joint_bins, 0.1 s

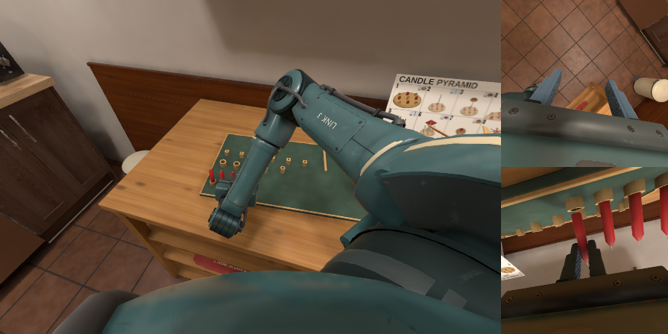R joints 86 20 -142 108 -150 110 158, 459 -271 77, 67 -68 -28, 72 70 1, 13. L joints 124 40 -112 97 -85 103 124, 485 274 343, 11 40 -91, 96 -27 0, 70. Torso joints 444. Base. Head -34 46. Camera 96 -45 553, 57 -39 -72, -56 -83 0

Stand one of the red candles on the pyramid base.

131 135 129 132 138 132 133 22 128 128 128 128 128 128 128 161 129 128 128 128 128 128
